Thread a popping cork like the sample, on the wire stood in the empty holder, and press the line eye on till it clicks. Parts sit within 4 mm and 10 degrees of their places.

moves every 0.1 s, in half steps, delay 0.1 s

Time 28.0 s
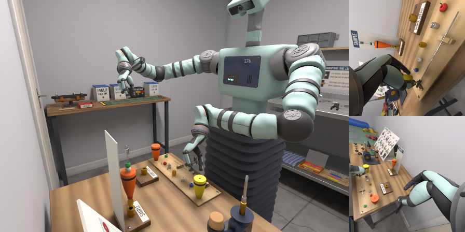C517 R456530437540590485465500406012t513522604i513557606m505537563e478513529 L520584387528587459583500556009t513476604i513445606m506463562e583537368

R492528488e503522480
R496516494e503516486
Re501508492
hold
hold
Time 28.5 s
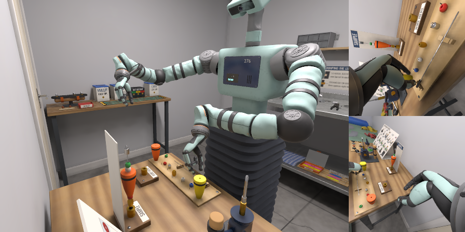C517 R454536435540590485465500406012t513522604i513557606m505537563e479517525 L520584387528587459583500556009t513476604i513445606m506463562e583537368

hold
hold
R504494501 L504496501
R504492500 L504494501
hold
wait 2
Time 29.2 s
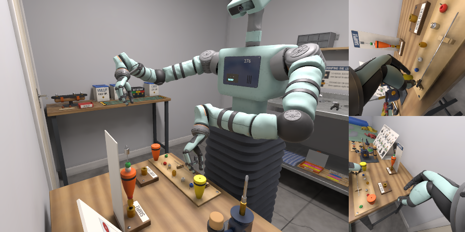C517 R454535435540591485464500407012t513522604i513557606m505537563e479517525 L520583387528587459583500556009t513476604i513445606m506463562e583537368

L508508496
L512518492
L516526487
R504496501 L518528487
L512524490
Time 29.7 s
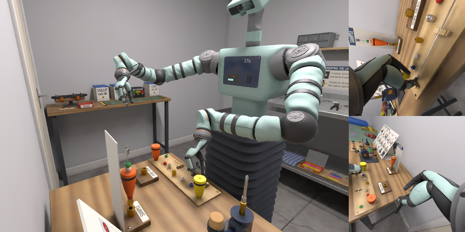C517 R454536435540591485464500407012t513522604i513557606m505537563e479517525 L522588385529586459583500556009t513476604i513445606m506463562e585538367

L509520493
L506514496
L503510499
L502504501
hold
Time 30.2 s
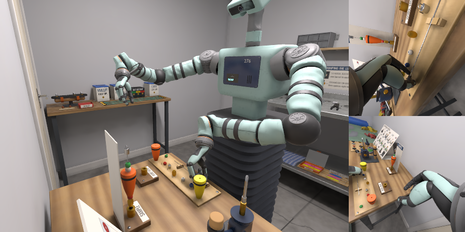C517 R454535435540591485464500407012t513522604i513557606m505537563e479517525 L524593383528586459583500556009t513476604i513445606m506463562e586539367

hold
L502494501t500496501i500506500
L502488501
Lt500495500i501506500e496490494
Lt500494500i501507500
Lt500494500i501506500
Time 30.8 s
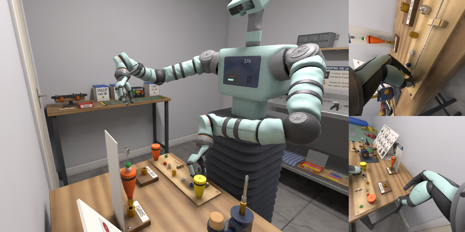C517 R454535435540591485464500407012t513522604i513557606m505537563e479517525 L524592383528587459583500556002t513472605i513451606m506463562e586538366

Lt500498500i501506499
Lt501496498i501506497m500500499
Lt501494497i501506497m500500497
L503496499t501491497i501507498
L504488500t500491498m500500497
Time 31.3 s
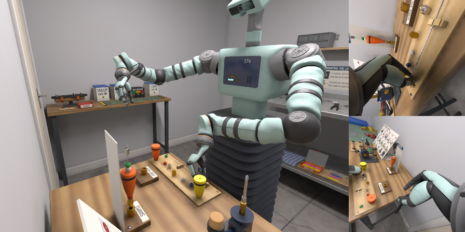C517 R454535435540591485464500407012t513522604i513557606m505537563e479517525 L524592383528587459583500556000t513471604i514454605m506463561e586538366

L504480501t500493499m500500497
L502480501t500494499i501507498
L502482501
L502488501
Lt501494498
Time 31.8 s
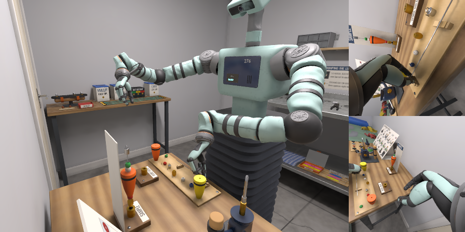C517 R454535435540591485464500407012t513522604i513557606m505537563e479517525 L524588383528587459583500556000t512470605i514454606m506463557e586537365

hold
hold
L502486501504500506500
L500478500511498511500
L494478500516496514500
